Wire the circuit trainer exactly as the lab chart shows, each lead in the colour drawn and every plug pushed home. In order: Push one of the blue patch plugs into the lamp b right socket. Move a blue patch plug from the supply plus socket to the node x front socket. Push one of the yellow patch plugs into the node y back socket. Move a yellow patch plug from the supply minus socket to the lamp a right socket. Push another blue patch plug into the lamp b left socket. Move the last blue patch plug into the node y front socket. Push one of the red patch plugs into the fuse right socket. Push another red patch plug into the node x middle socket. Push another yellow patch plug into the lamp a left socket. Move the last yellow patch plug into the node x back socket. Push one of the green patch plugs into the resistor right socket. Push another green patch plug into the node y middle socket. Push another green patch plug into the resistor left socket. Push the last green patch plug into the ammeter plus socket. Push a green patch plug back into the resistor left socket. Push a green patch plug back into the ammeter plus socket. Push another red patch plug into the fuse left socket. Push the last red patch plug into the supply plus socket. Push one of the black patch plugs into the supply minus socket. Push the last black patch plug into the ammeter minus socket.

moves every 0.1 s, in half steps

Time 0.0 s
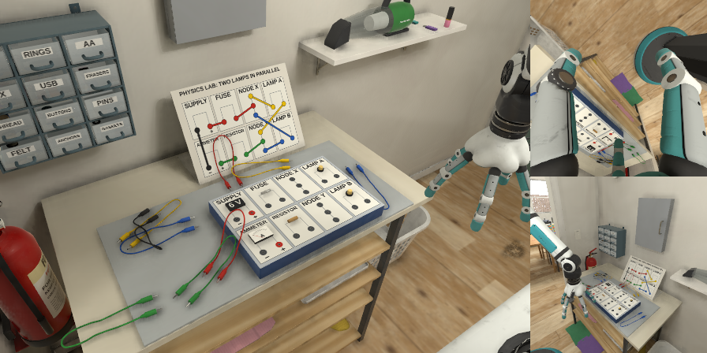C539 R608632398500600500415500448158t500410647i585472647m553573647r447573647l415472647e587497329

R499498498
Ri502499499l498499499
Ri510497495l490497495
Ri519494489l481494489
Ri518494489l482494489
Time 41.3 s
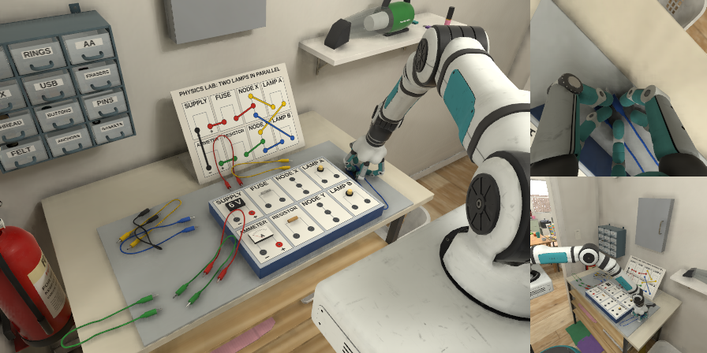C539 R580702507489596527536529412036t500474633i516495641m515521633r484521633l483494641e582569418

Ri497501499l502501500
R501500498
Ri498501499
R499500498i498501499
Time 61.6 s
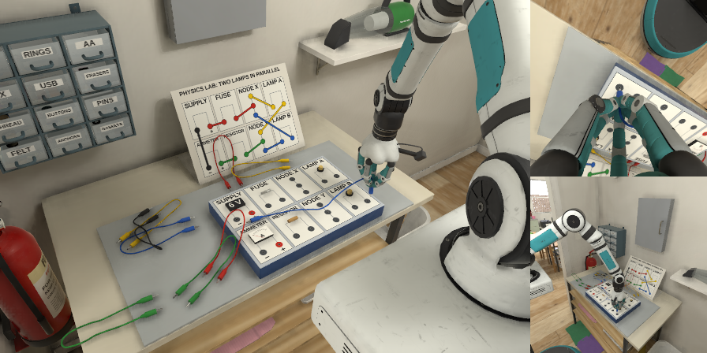C539 R577675459500600500401500483001t500492646i508497647m505508647r496508647l493497647e576527403

R499498498
hold
R499498496
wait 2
R499498498
hold
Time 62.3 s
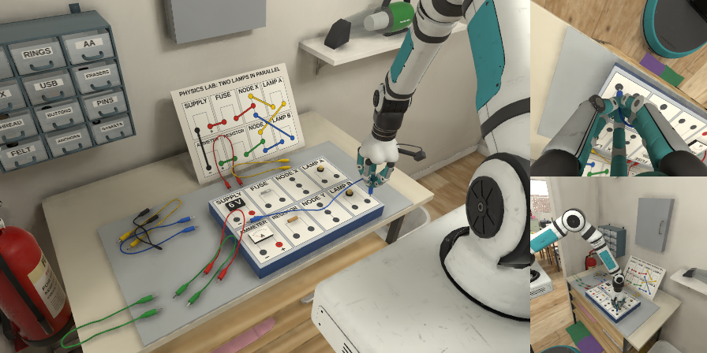C539 R576675459500600500401500483001t500492646i508497647m505508647r496508647l493497647e576527403

hold
R500504500
R500510500
R500514500
R500516500
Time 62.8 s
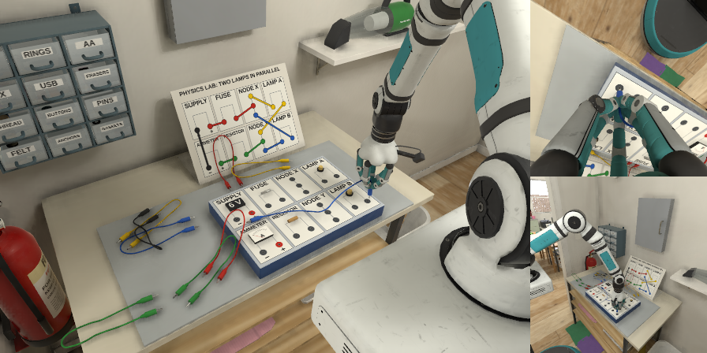C539 R576677460500600500401500483001t500492646i508497647m505508647r496508647l493497647e576528404

R498512501
hold
R499498498
hold
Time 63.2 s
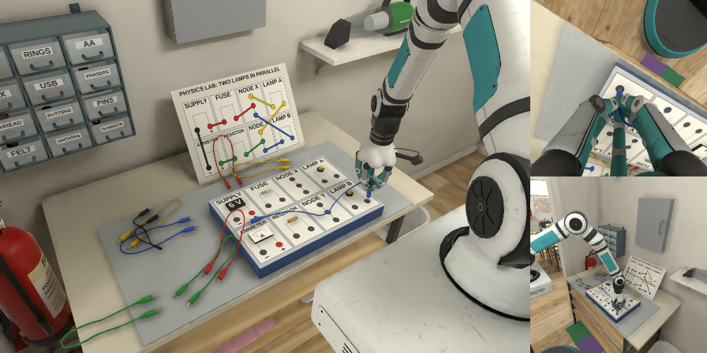C539 R576678460500600500401500483001t500492646i508497647m505508647r496508647l493497647e576530405

hold
hold
hold
R499502498
R499504498
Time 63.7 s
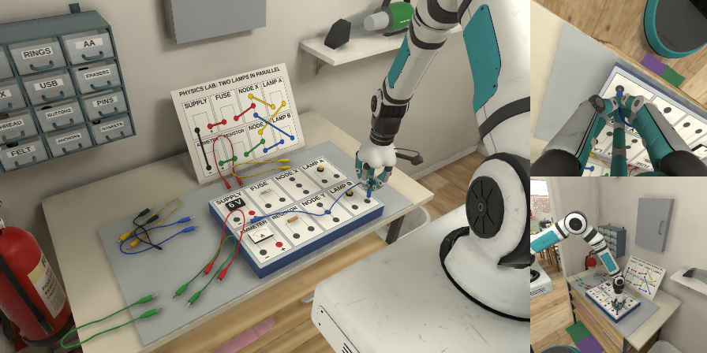C539 R576679460500600500401500483001t500492646i508497647m505508647r496508647l493497647e576530405

R498504499
R498502501
R498504499
R499504498
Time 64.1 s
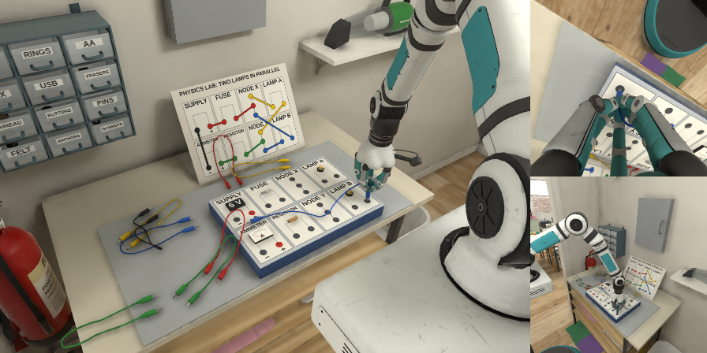C539 R575680460500600500401500483001t500492646i508497647m505508647r496508647l493497647e576531406

R499502498
R499502498
R501504496
R503502495
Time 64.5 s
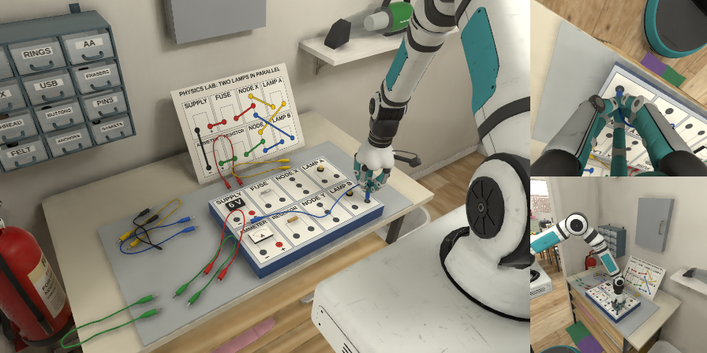C539 R575680460500600500401500483001t500492646i508497647m505508647r496508647l492498647e576531406

R504502493
R504502493
R504502493
R504502493
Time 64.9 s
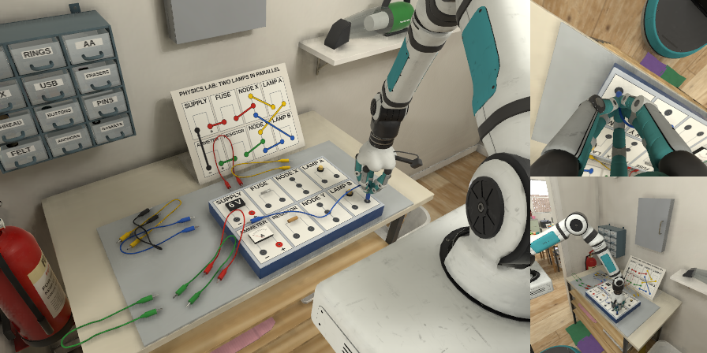C539 R576680459500600500401500483001t500492646i508497647m505508647r496508647l492498647e576531406

hold
hold
hold
hold
hold
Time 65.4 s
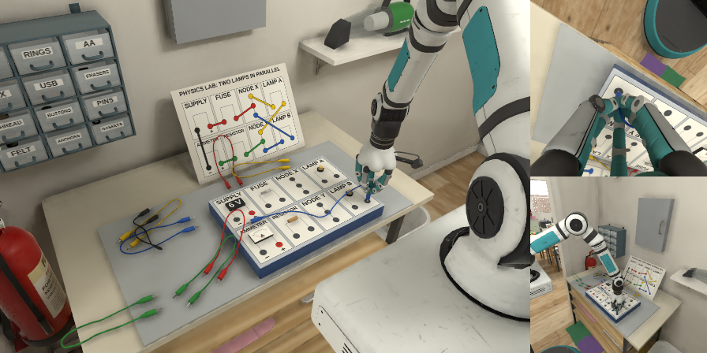C539 R576680459500600500401500483001t500492646i508497647m505508647r496508647l492498647e576531406

R501504496
R501510496
R501514498
R501514498
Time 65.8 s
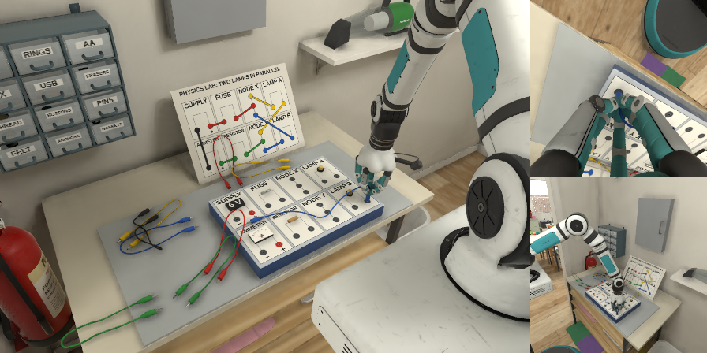C539 R576682459500600500401500483001t500492646i508497647m505508647r496508647l492498647e576532406

R501514496
R501516496
R501518496t500502499i497502498m498496497
R501516496t500504499i495502496m497493496
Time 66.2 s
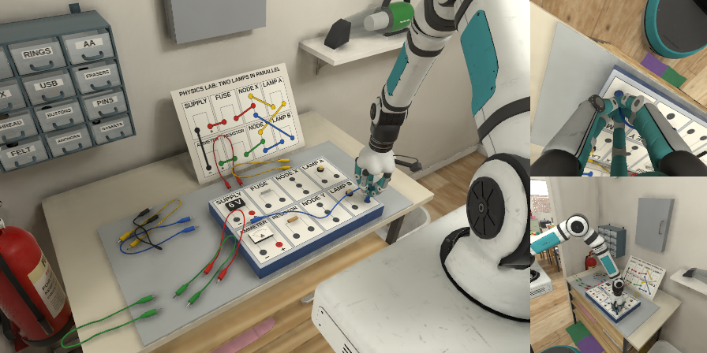C539 R576683459500600500401500483002t500492646i509497647m506508647r496508647l493498647e576533407

R499514496t500506498i493503495m496491494
R498516494t500508496i489505493m494488492
R500518492t500510494i486506491m491487490
R502520491t500512492
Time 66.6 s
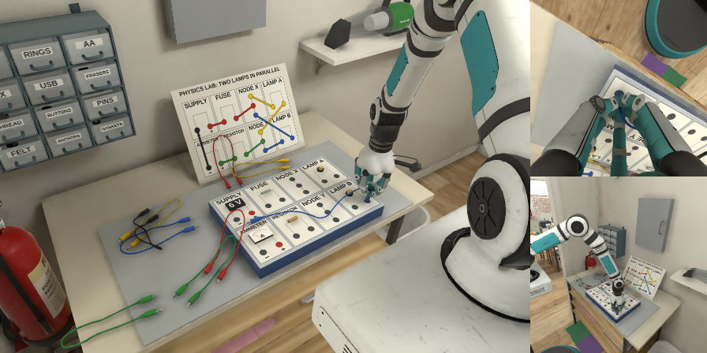C539 R576683459500600501401500483001t500492647i509497647m506507646r497507646l493497647e576533407

R504522493
hold
R503522495
R501522496t500503499i494502498m496495498
R498522494t500504498i491503497m494493497
Rt500505497
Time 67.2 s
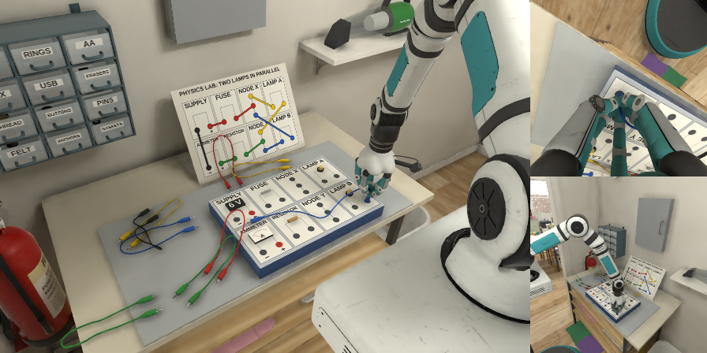C539 R576684459500600501401500483002t500492647i510497647m506508647r497507646l494498647e576534407

Rt500508496i490504496
Rt500510495i487505494m491490494
Rt500512494i485505491m490489492
hold
R500524494
Rt500490500i508498501m505506501r495506501l492497501
Rt500489500
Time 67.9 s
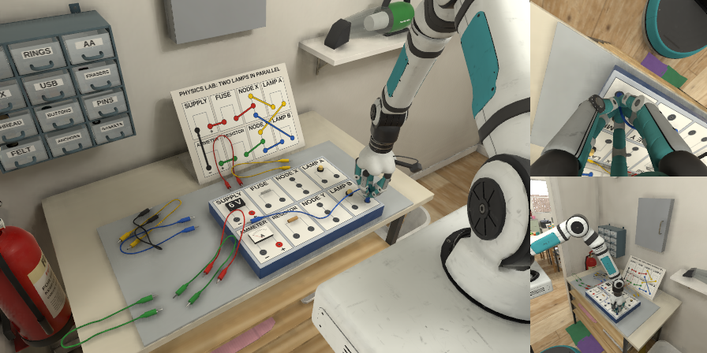C539 R576684459500600500401500483006t500489646i511497647m506510648r495509646l491497647e576534407

Rt500489500i508497501m505506501r495507501
Rt500488499i508497500m505506500r496507500l492497500
Rt500490500i508497500m505507500r496507500l492497500
Rt500494501i506498500r495506500l492498500
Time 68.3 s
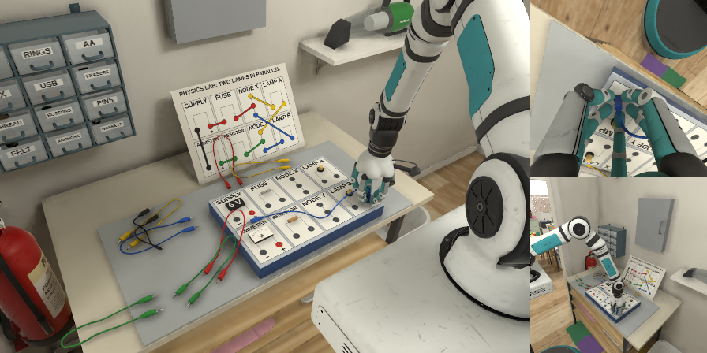C539 R576687459500600500401500483028t500475646i521493648m512517648r490517647l482494647e576535408

Rt500499501i504499499m503503499r495504500l493498500
Rm501501499r497502500l496499500
hold
Rm500501499
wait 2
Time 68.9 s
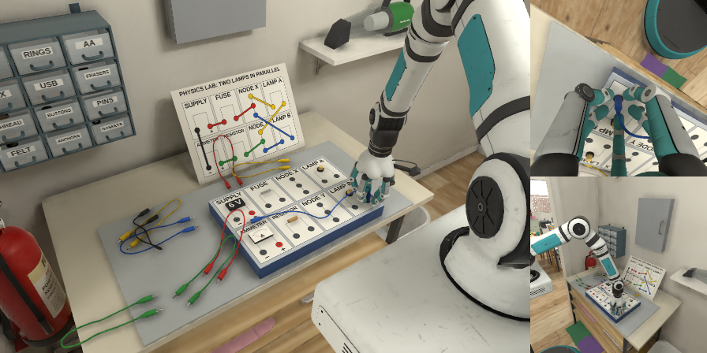C539 R576687459500600500401500483033t500475647i523493647m514519647r486520647l477493647e576535408

R499474498
R499448498
R501438498
R501442498
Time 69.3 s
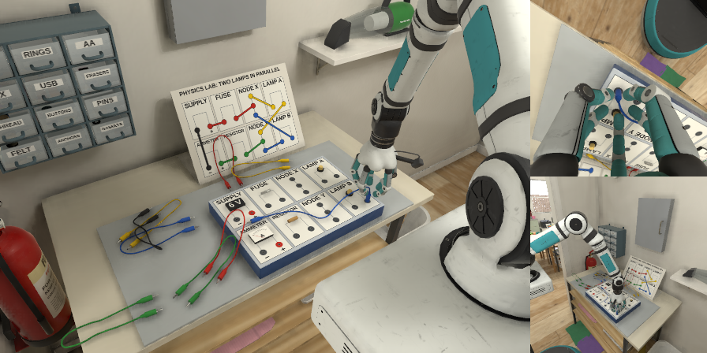C539 R576678459500600500401500483033t500475647i523493647m514520646r486520647l477493647e576529405

R500442500
R499442498
R501444498
R501444498
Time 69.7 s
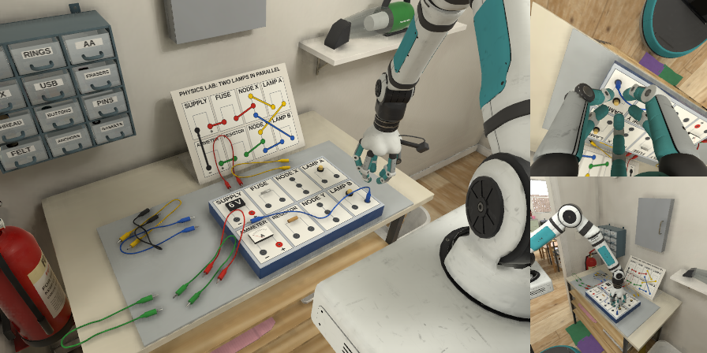C539 R576666459500600500401500483033t500475647i523493647m514520646r486520647l477493647e576521399

R501444498
R499446498
R499466498
hold
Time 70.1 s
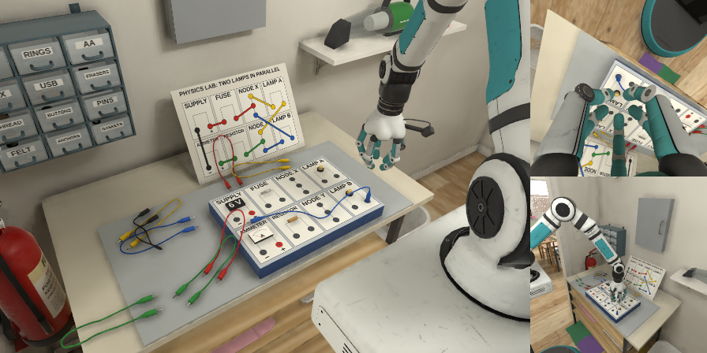C539 R576656459500600500401500483033t500475647i523493647m514520646r486520647l477493647e576515394

hold
hold
R484498494t500501497i531490506m500500492r499500492l470490506
R464498489t500499488i590471482m502503489r497503489l411471482
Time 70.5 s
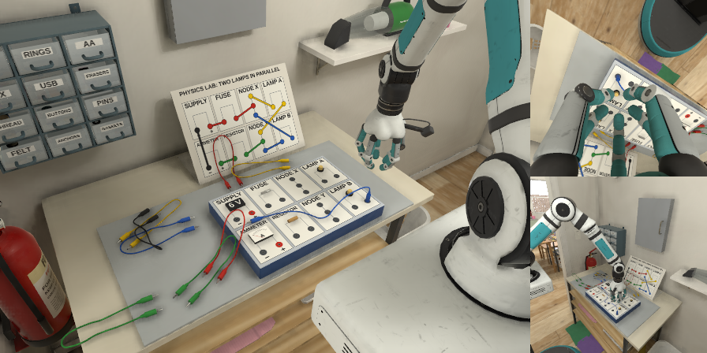C539 R575656458500600500401500483032t500476646i528491649m514519645r486519645l472491649e576515394

R455498486t500498486
R455498486m502502493r499502493
R455498486t500498496i520493485
R459498486t500501497
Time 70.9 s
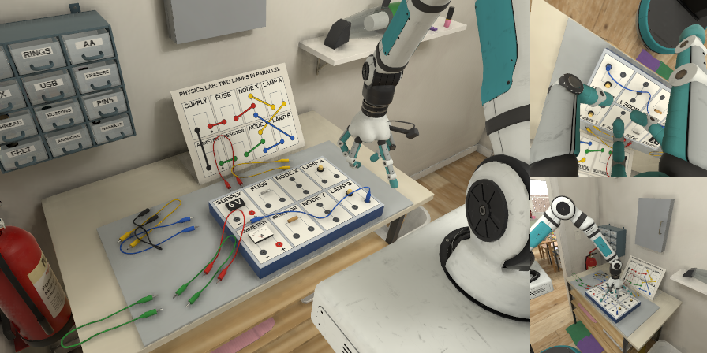C539 R565656456500600500401500483036t500474633i611464631m515521634r485521634l390464631e571514392

R475498490t500501499i502499498m500500499r500500499
Rt500499500
Rt500499501
hold
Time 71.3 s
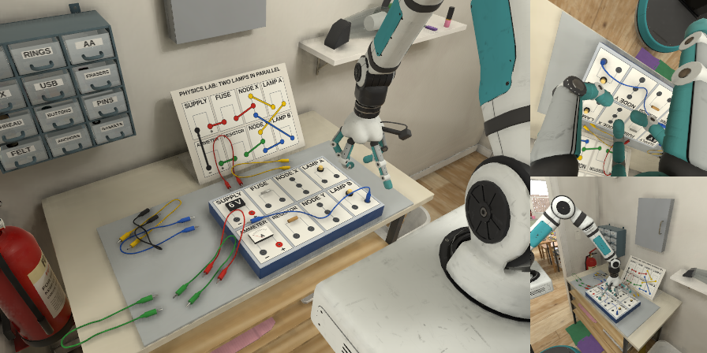C539 R562656455500600500401500483036t500474632i613463629m515521633r485521633l388464629e569513392

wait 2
Ri501500499l505501503
Ri489504509l516505512
Ri487504511l516505512
Ri484505512l517506510
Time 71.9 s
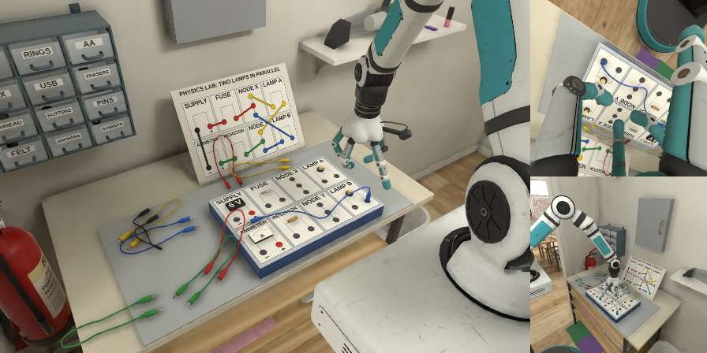C539 R562656455500600500401500483036t500474632i606466635m515521633r485521633l399467638e569513392

Ri483505511l517506509
Ri483506510l518506508
Ri482506509l518506507
Ri482506507l518506506
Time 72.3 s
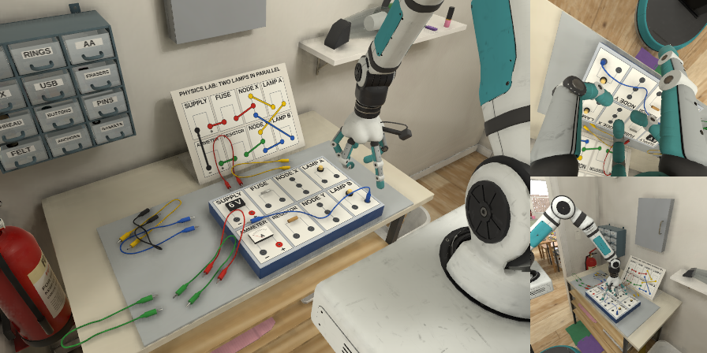C539 R562656455500600500401500483036t500474632i587472647m515521633r485521633l419474648e569513392

Ri481506506l519506504
Ri481506505l519506503
Ri481506504l519506502
Ri483505502l519506500
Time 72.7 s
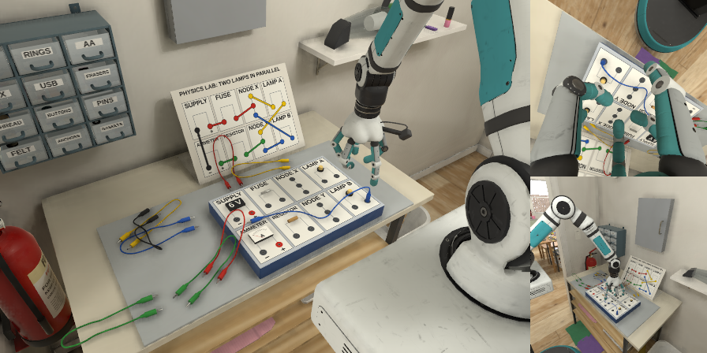C539 R562656455500600500401500483035t500475633i565479654m515521633r485521633l441481652e569513392

R495498497500502500500i488504501l517506499
R473498491499522502500i492503500l513504498
R446498484499544504500i494502499l510503498
R433498481497560505500i495502499l508502497
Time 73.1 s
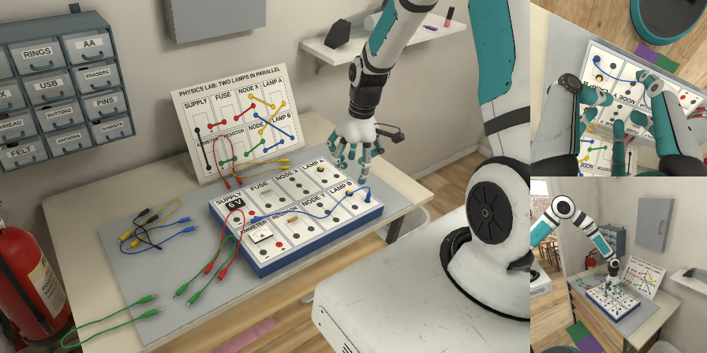C539 R556656453498600500400498499036t500474632i552483655m515521633r485521633l459487651e566513391

R432498479495570505500i495502499l507502497
R437498482493574506500i495502498l506502497
R441498483493574506500i495502498
R446498486493574506500i495501498
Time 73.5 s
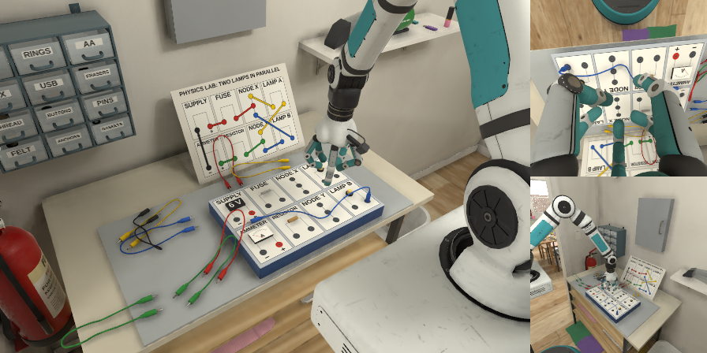C539 R542656450494600498414496550036t500474632i545486653m515521633r485521633l466489647e561513390

R450500485491574507500i494501498
R452500484489574507500i494502498
R453498486489574505500i494502497
R453498486489574505500i495502497
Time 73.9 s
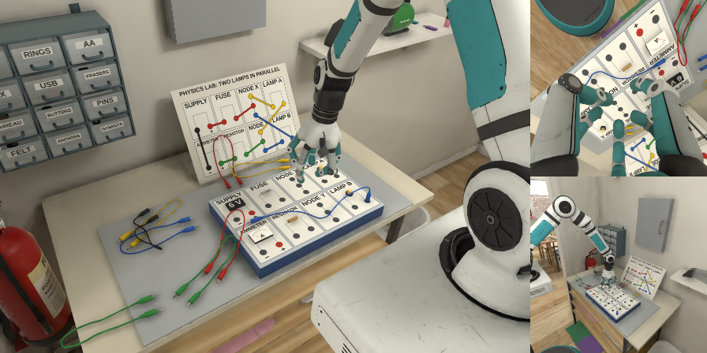C539 R530656447488599495453499588036t500474632i539488650m515521633r485521633l467489647e557514389

R453498486488574503500i495501497
R452498484487574504500i496501498
R453498486485574504500
R453500486485574504500
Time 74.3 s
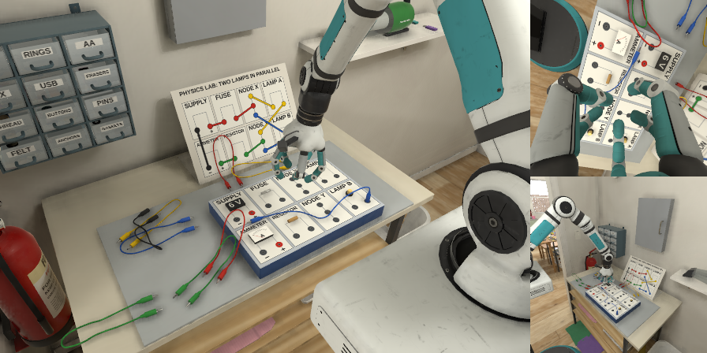C539 R520656444483598494507508599036t500474632i533489647m515521633r485521633l467489647e553514389

R451502487484572502500
R450506485482572503500
R450512485482572503500
R450524485482572501500
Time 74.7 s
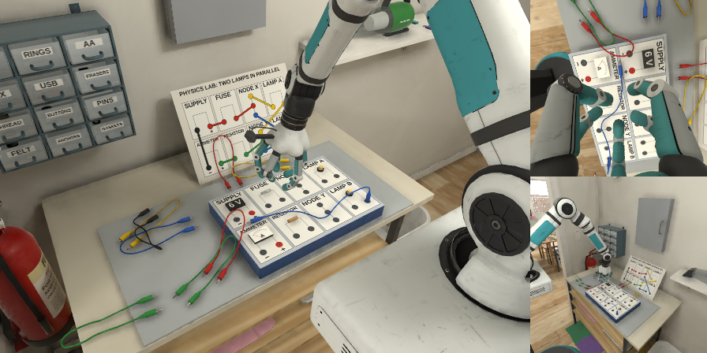C539 R508658441478597492556520580036t500474632i533489647m515521633r485521633l467489647e548516389

R453538486480572501500
R464558489480570501500
R477570492482562501500
R491568496490538501500
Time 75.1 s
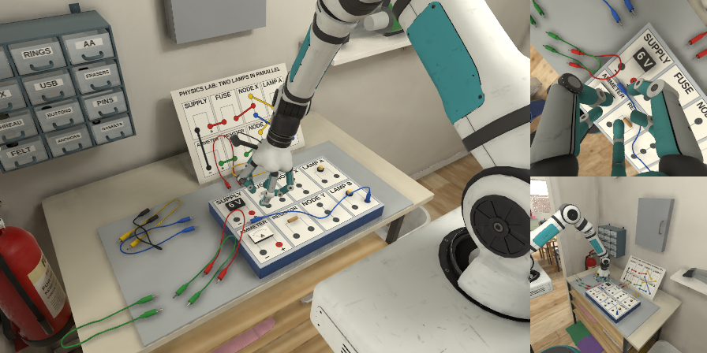C539 R500670439473596490588529539036t500474632i533489647m515521633r485521633l467489647e543525394

R499556498
R502532499
hold
hold
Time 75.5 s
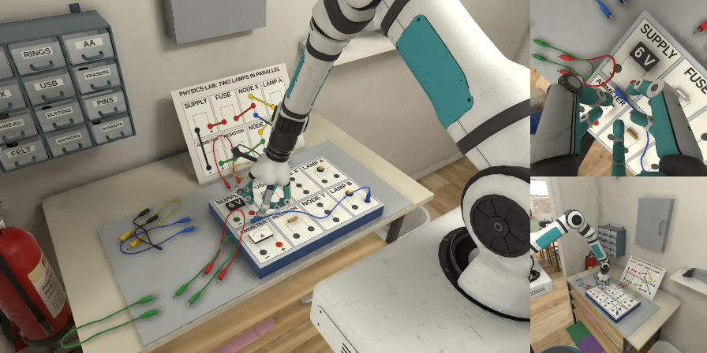C539 R499678439473596490590529534036t500474632i533489647m515521633r485521633l467489647e541531397

hold
hold
R504498499
hold
R504498499
R504498499
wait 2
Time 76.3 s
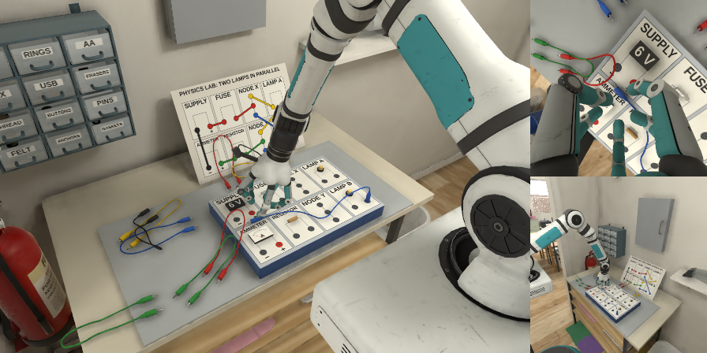C539 R500678439473596490589529534036t500474632i533489647m515521633r485521633l467489647e541531397

R500512500
R498524499500498500500
R498530499500496500500
R498524501
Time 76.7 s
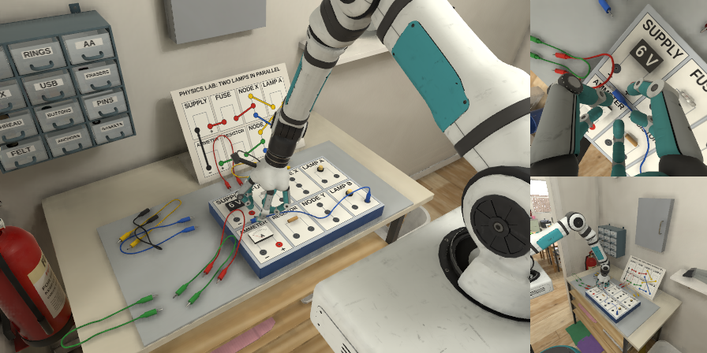C539 R499683439473596489589529535036t500474632i533489647m515521633r485521633l467489647e540534399

R502514499
hold
R502498499
hold
hold
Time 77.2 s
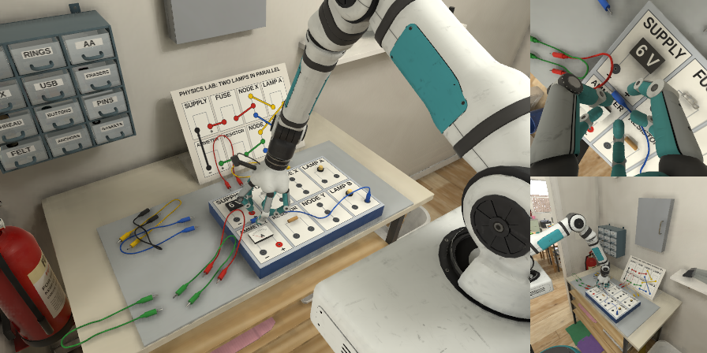C539 R499684439473596490589529535036t500474632i533489647m515521633r485521633l467489647e540536400

R500502500
R500504500
hold
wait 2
Ri498501500l502501500
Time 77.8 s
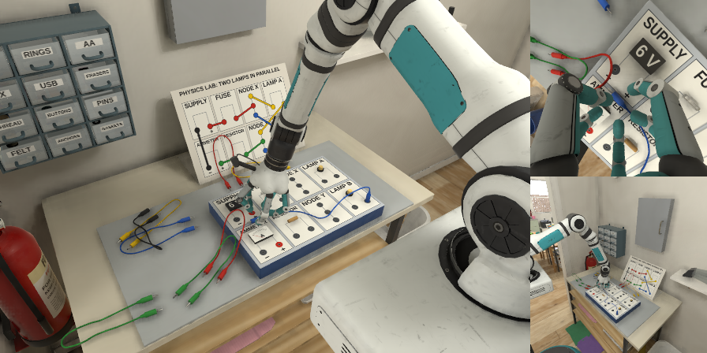C539 R498685439473596490589529535036t500474632i533489647m515521633r485521633l467489647e539536400

hold
Ri496501499l504501499
Ri496501499l504501499
Ri496501499l504501499
Ri496501499l504501499
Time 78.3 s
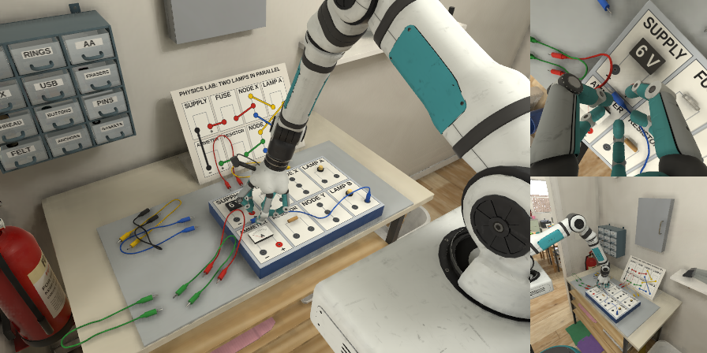C539 R498685439473596490589529535036t500474632i528491646m515521633r485521633l471491646e539536400

Ri496501499l504501499
Ri496501499l504501499
Ri496502498l504501499
Ri496502498l504502498
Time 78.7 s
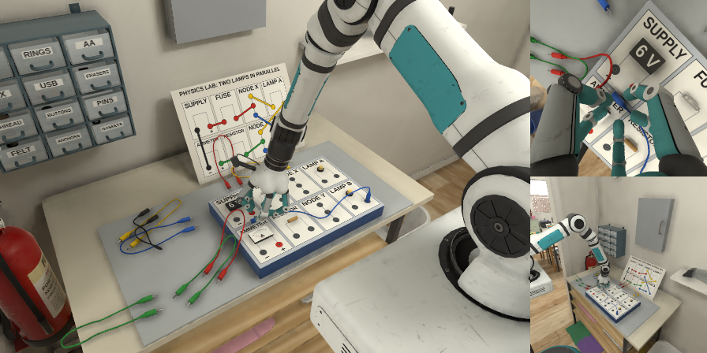C539 R498685439473596490589529535036t500474632i524492645m515521633r485521633l476492645e539536400

Ri496502498l504502498
Ri496501498l504501498
R501500498l503501499
R501508498i497501499l503501499
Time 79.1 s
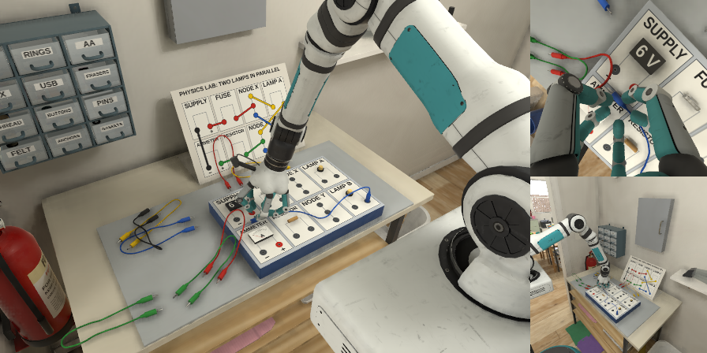C539 R498685439473596490589529535036t500474632i520493643m515521633r485521633l480493643e539537400

R502516499i497501498l503501499
R502520499l503501498
R504520499i497501498l503501498
R501514498l503501498
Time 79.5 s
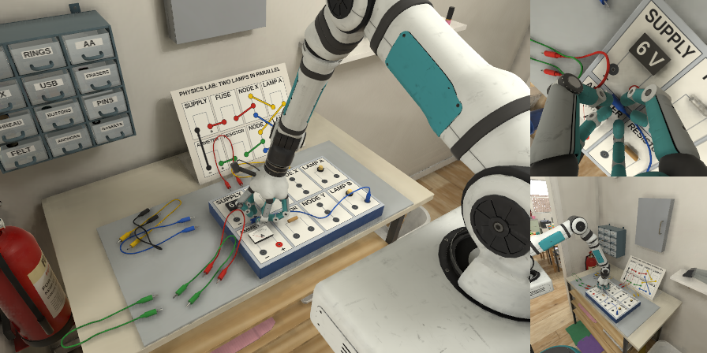C539 R499690439473596490589529535036t500474632i517494641m515521633r485521633l483494641e539540401

R502506499l503501499
R502504499i498501500l502501499
Rl502501499
Ri498501500l502501499
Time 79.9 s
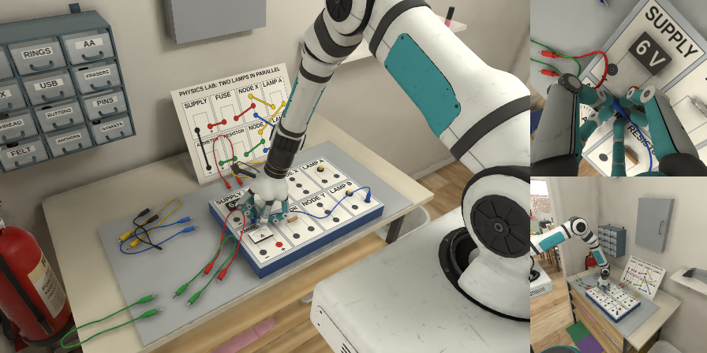C539 R498691439473596490589529535036t500474632i515495641m515521633r485521633l485495640e538541402

R501500498i498501499l502501499
Ri497501499l502501499
Ri497501499l502501499
R502500499i497501499l502500499
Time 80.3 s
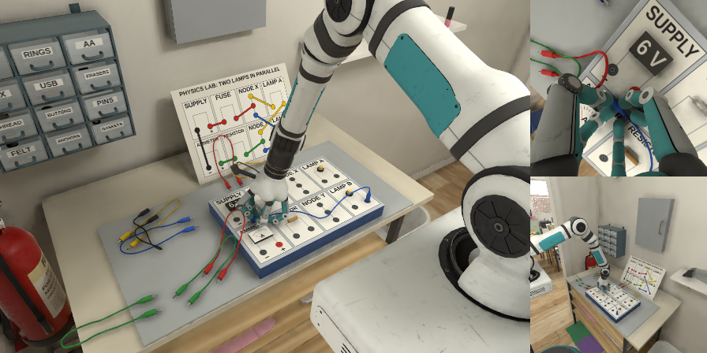C539 R498691439473596490589529535036t500474632i512496640m515521633r485521633l487496639e538541402

Ri497501499l502500499
Ri497501498l502500499
hold
R502500499
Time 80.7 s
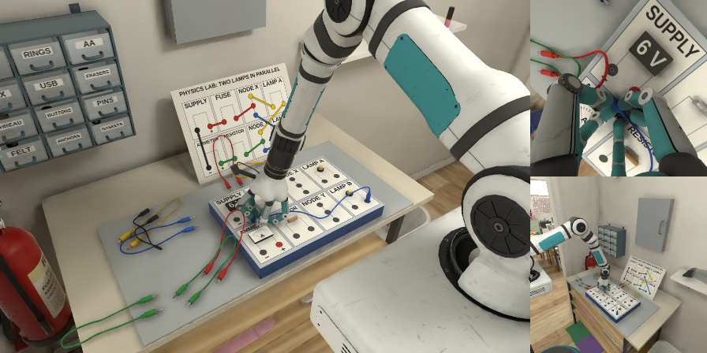C539 R498691439473596490589529535036t500474632i511497639m515521633r485521633l488496639e538541402

Ri498500499
hold
Ri499500500
hold
hold
